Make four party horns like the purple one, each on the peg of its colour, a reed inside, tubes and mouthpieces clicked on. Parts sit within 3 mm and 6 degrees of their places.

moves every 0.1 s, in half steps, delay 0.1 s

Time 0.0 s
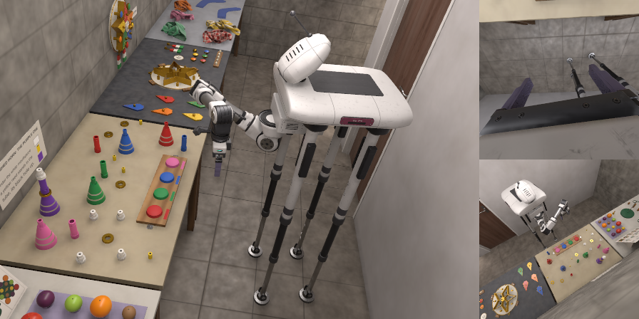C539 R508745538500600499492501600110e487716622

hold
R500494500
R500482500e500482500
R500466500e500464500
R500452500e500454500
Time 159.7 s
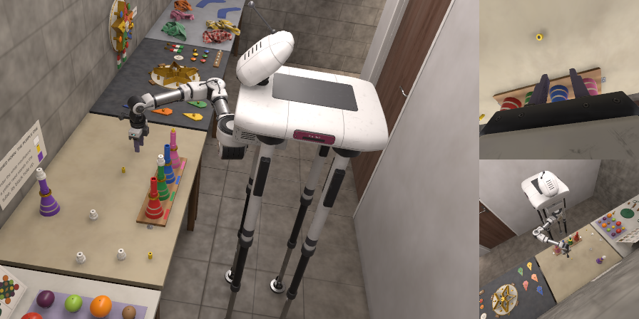C539 R418791607500600501518499598040e499727647

R432566475
R446558481
R462548487
R480536494
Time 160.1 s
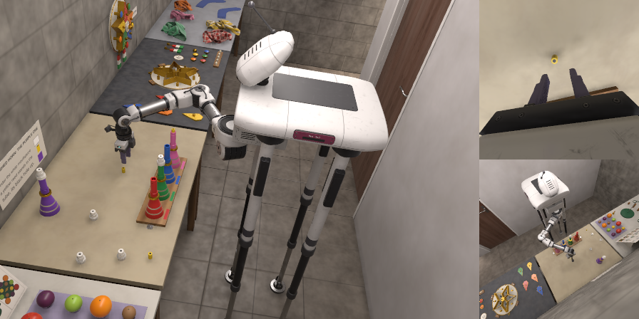C539 R404805602501600501518499598040e484735642

R492526498
R500514500
R500504500500500502500
hold
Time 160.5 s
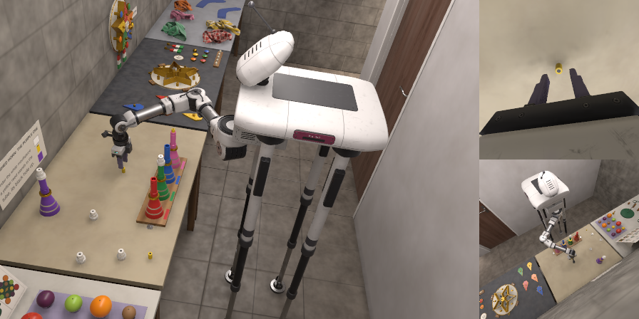C539 R401811601500600501518499598040e481738641

hold
R500514500
R500528500
R500532500
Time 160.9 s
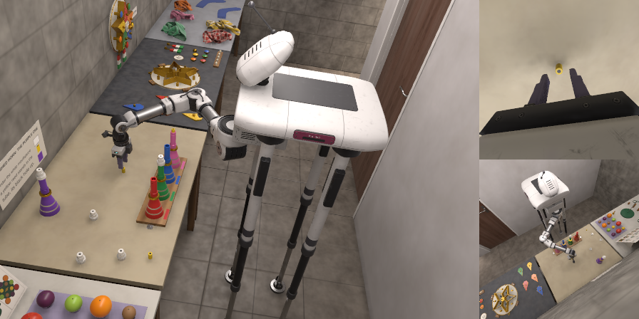C539 R401812601499600501518499598040e481738641

R500528500500500500467
R502520500
R500512500
hold
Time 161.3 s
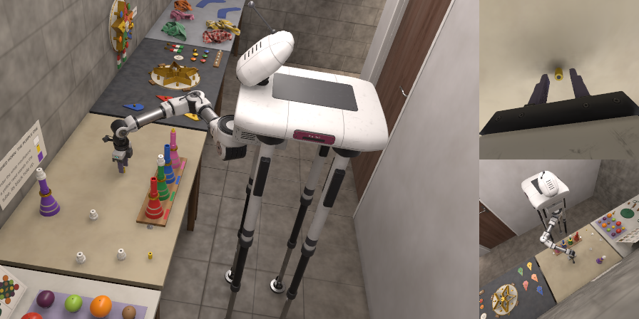C539 R401818601500600501518499598040e481741641

hold
R500500500500500500471
hold
hold
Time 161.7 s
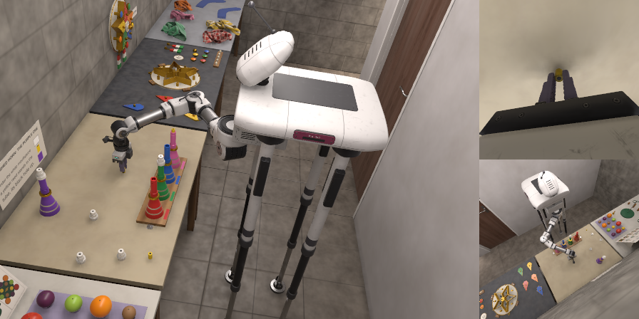C539 R401819601500600501518499598015e481742641

hold
R502478500
R508454500
R526436496
R548430493
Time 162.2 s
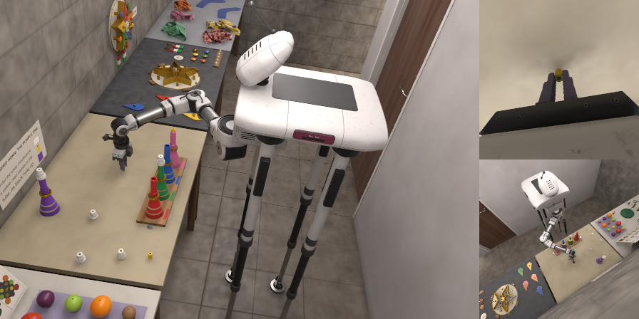C539 R402814601499600501518499598014e482739641

R562422491
R568420491
R570420489498498498500
R572422489
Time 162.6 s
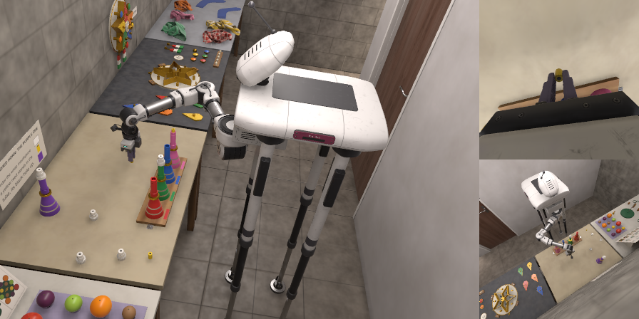C539 R414798600499600501518499598014e492729645

R572422491
R572420491
R570420489500498498500
R570422489
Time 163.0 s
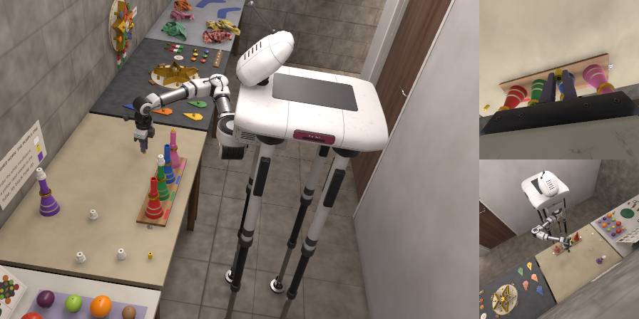C539 R429781597499600501518500598014e505720648

R566426491
R560432491
R550450493
R538468495500498500500
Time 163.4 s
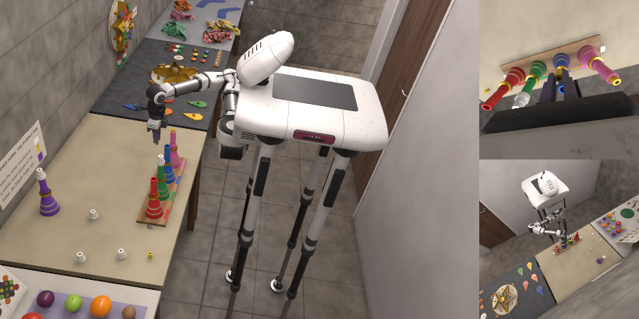C539 R443765595499600501517499599014e517712647

R528490496
R520504496
R512508498
hold
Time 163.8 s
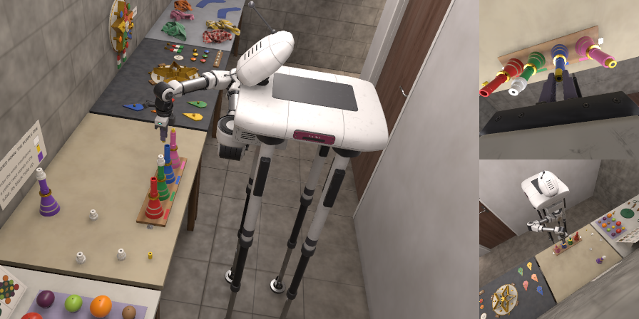C539 R450761594499600501516499599014e523712647

R500500500
hold
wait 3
R510508498
R518514498
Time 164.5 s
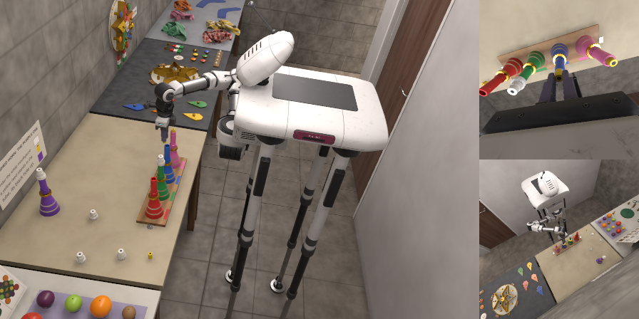C539 R450762594499600501516499599014e524712647

R516516498
R508516498
R502516498
R500512500
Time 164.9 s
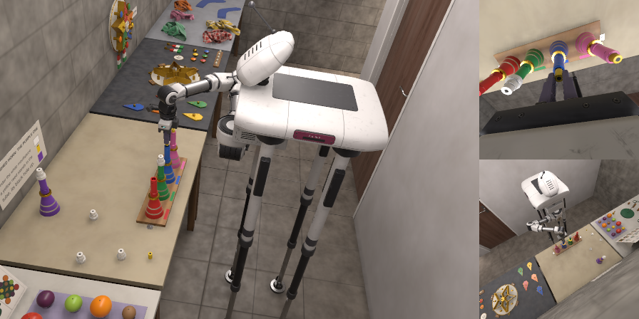C539 R453765594499600501516499599014e526714648

R500506502
hold
hold
hold
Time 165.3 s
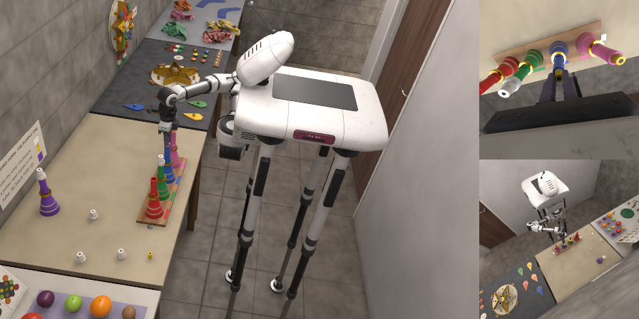C539 R453767594499600501516499599014e526715648

R500508500
R500514500500500500522
R500514498
R500508500500500500528
R500504500
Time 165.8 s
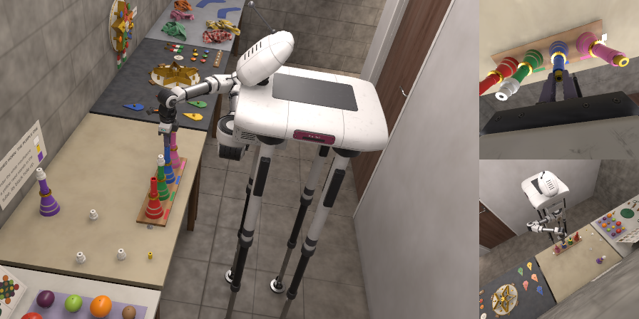C539 R453769594499600501516499599014e526716648

hold
hold
hold
hold
R500480500500500500508
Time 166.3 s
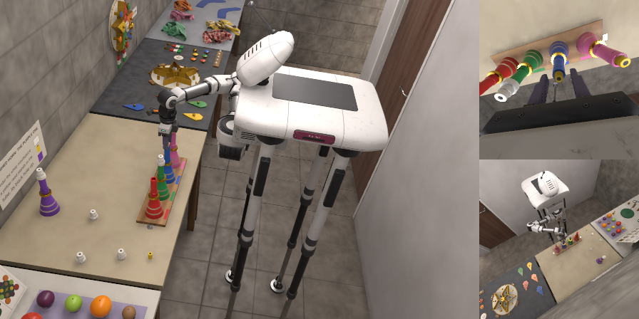C539 R453769594499600501516499599042e526716648

R498462496
R482464482
R464482466500498500500
R445502445500496500500
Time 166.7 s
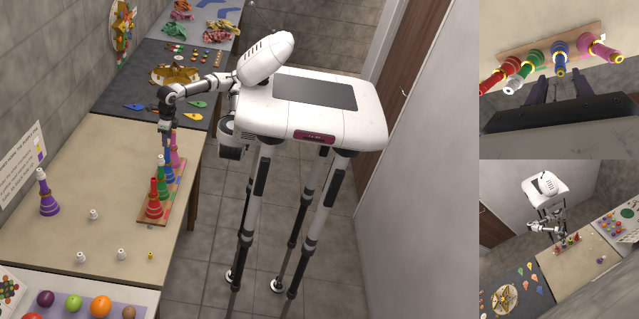C539 R453764593499600501516500599050e523713648

R433516433500496500500
R429530429500496500500
R429540429500494500500
R431546429
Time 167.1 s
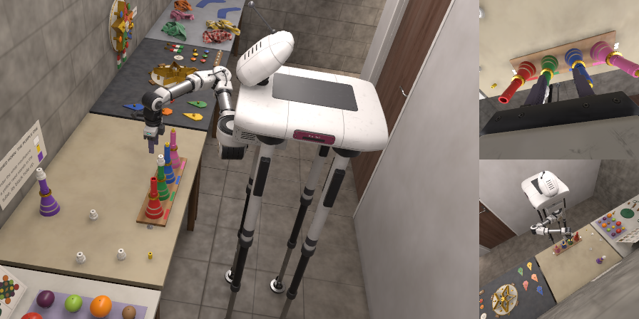C539 R441765581499600501513499599050e502710644

R431548431498496502500
R431550431498496502500
R431550431500496502500
R431550431500494502500
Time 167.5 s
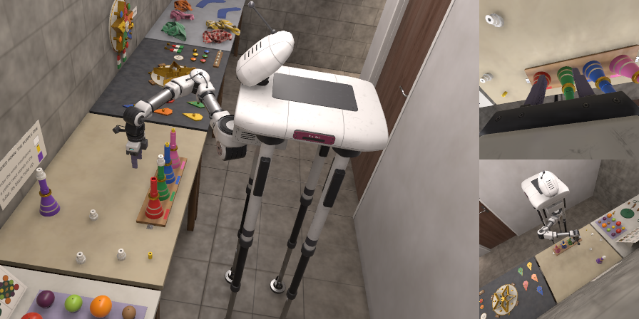C539 R424776564500600500510500600050e479713636

R433550433
R433552433500496500500
R431552431500494502500
R431552431
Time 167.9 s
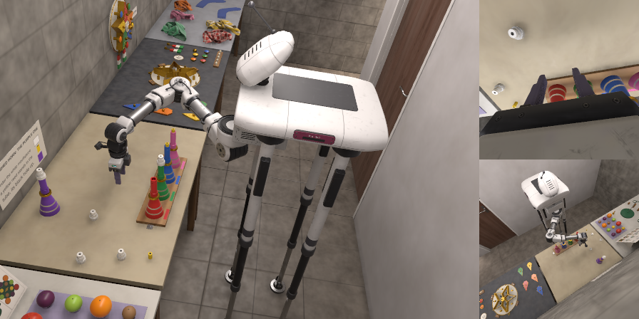C539 R409787549500600501506499600050e460719623

R431550433500496502500
R435548435498496500500
R439546439498496502500
R451542453500496502500
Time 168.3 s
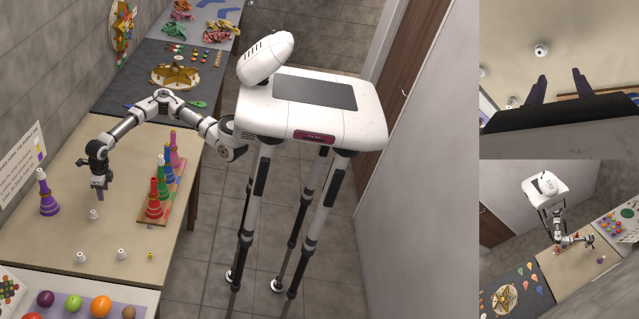C539 R395798534500600500503500600050e446726608

R464536468
R480530484
R494524494
R500514500
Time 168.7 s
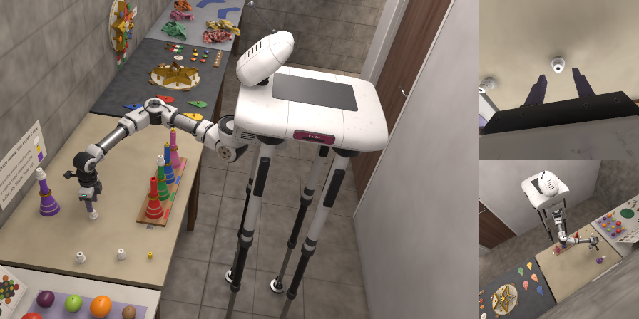C539 R387806527500600500501500600050e441732598

hold
hold
hold
R500520500
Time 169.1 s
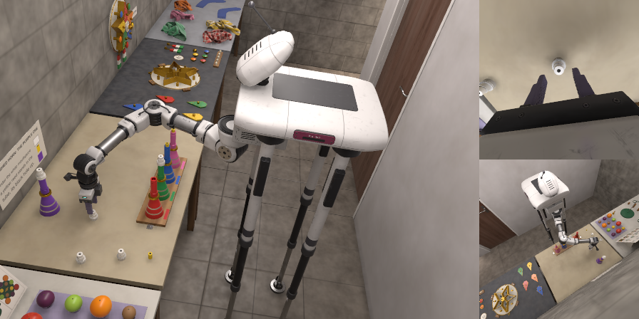C539 R387807527499600500501500600050e441733598

R500540500
R500546500
R500540500500500500460
R500528500500500500460
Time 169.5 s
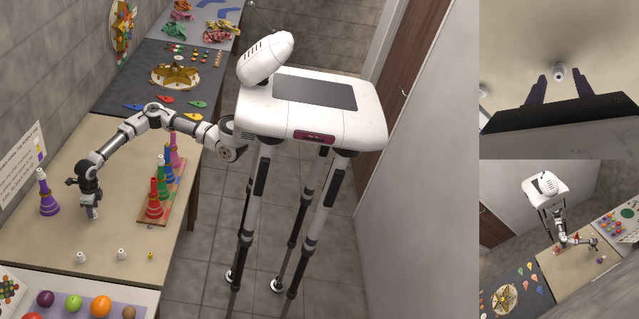C539 R387815527499600500501500600050e440736598

R500518500500500500460
R500508500
R500502500500500500461
hold
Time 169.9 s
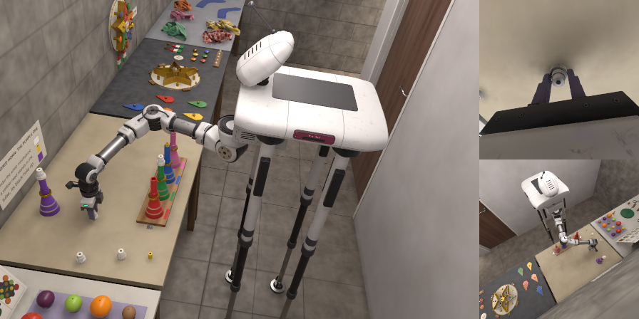C539 R387818527500600500501500600025e440738597

R498500500500500500490
R500500500500500500490
R500500500500500500490
R500500500
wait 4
R500480502
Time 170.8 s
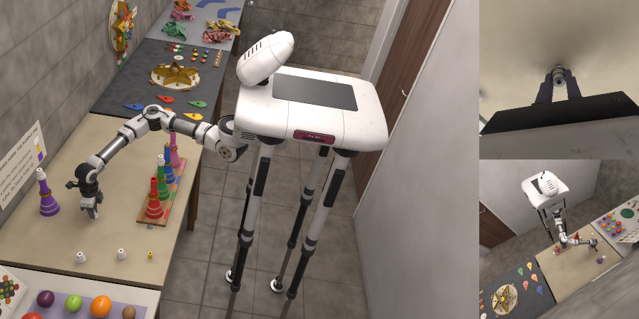C539 R387818527500600500501500600024e440738597

R504458506
R520446522
R539448543
R551446559500502500500
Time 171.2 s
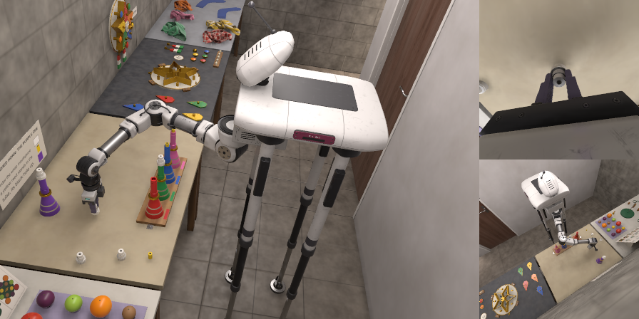C539 R390810530499600500501500600024e441734600

R557442565
R559442569500502498500
R559442569
R561444571500502498500
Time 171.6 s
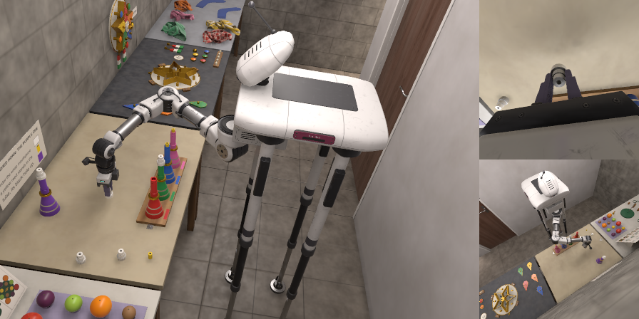C539 R402798544499600500502500600024e452725616

R561442571
R561442569500502498500
R561442569500502498500
R561442571
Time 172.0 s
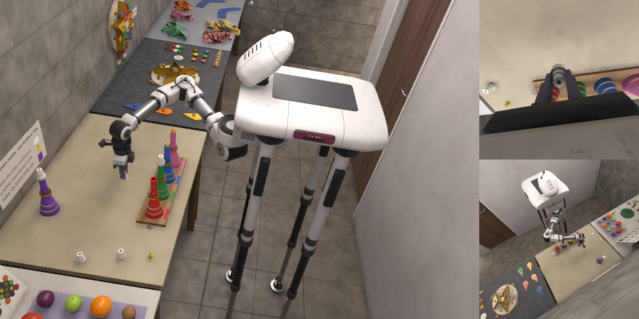C539 R415785559499600500504500600024e467717629

R559442571500502500500
R559442569
R561442569500502498500
R561442571
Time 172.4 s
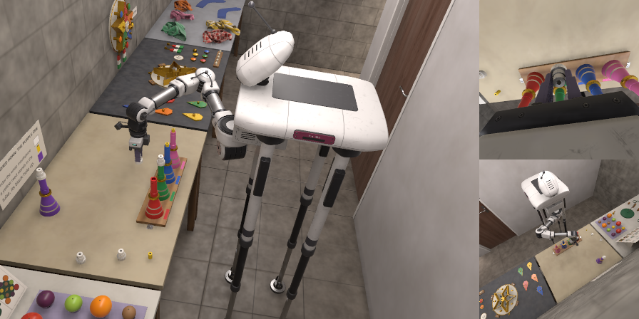C539 R428773574498600500505500600024e487711640

R559442569500502498500
R555446565
R551452559500502498500
R543464547
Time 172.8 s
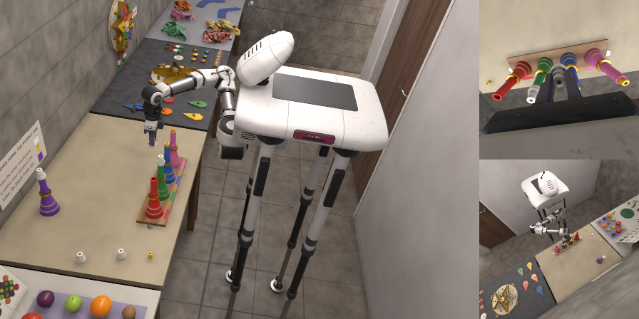C539 R440761588499600500506500600024e509709645

R536478532
R526494516
R520506504
hold
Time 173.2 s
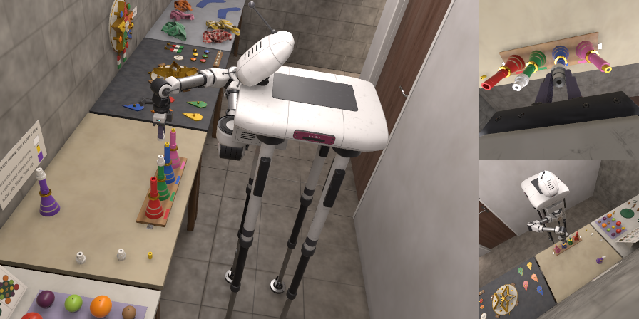C539 R448757594500600500506500600024e520710647

hold
R500500500
hold
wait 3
R514506500e516496498
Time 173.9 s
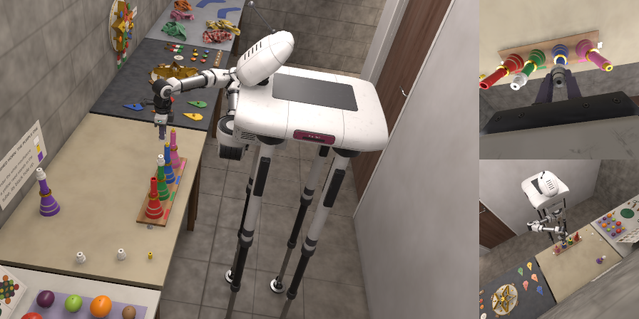C539 R449758594500600500506500600024e521710647

R526512500
R526518498
R518522498
R510524500
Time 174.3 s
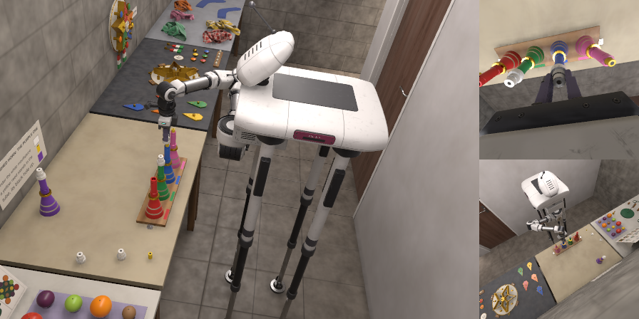C539 R453761593499600500506500600024e525711647

R504520500
R500516500
R500512500
R500510500
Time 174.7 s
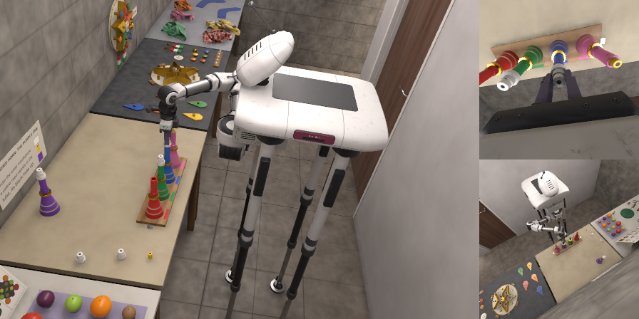C539 R454765594500600500506500600024e526713647

R500506500
R500504500
hold
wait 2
R500510500
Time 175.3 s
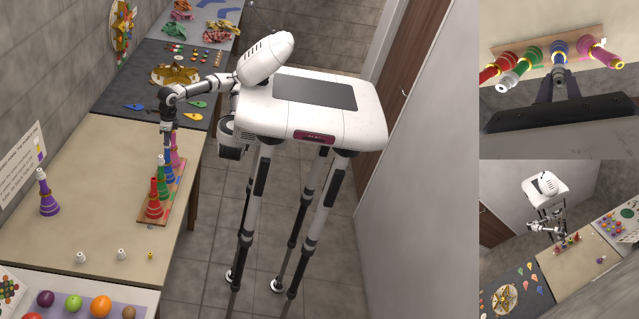C539 R454766594499600500506500600024e526714648

R500518500
R500522500
R500524500
hold
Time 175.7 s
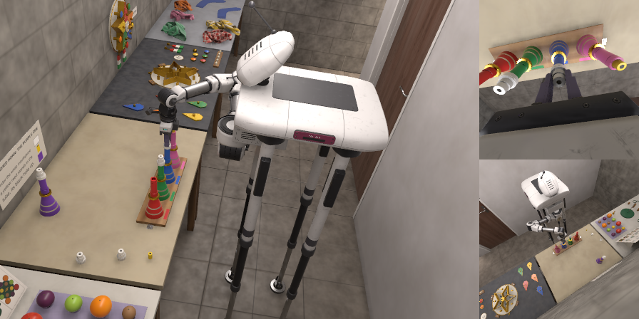C539 R454768594499600500506500600024e526714648

hold
R500506500
R500496500
R500488500500502500500
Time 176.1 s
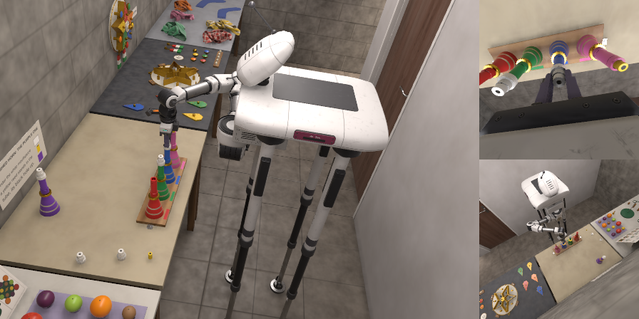C539 R454768594499600500506500600024e526715648

R500484500
R500488500
R500496500
hold
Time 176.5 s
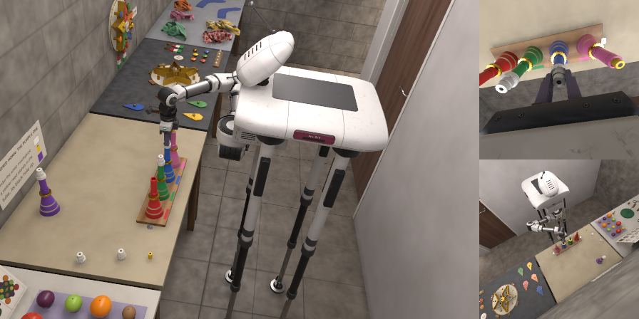C539 R454766593499600500507500600024e526714648

hold
R502506500
R502512500500500500514
R500512500
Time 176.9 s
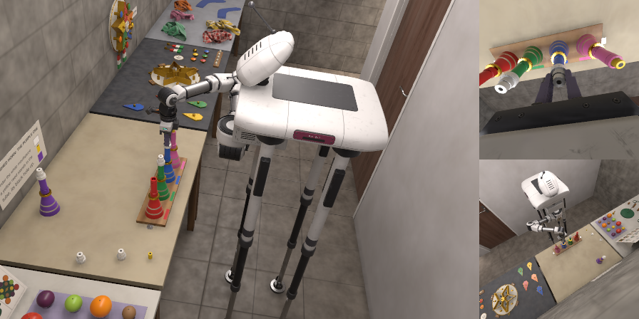C539 R454767594499600500507500600024e526714648

R500508500500500500520
hold
hold
hold
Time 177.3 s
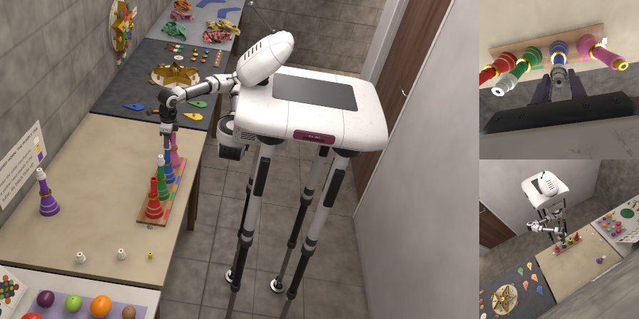C539 R454768594499600500507500600042e526715648

hold
hold
R500476500
R500454498
R500452486500498500500
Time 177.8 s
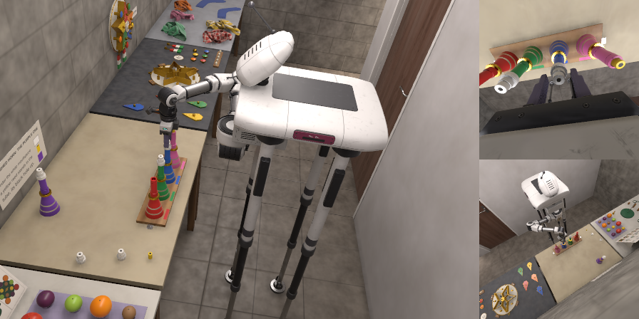C539 R454767594499600500507500600044e526714648

R500464468500496500496e480470492
R499480436500494500500e456462487
R499492408500494500500
R499498394500492500500e400482483
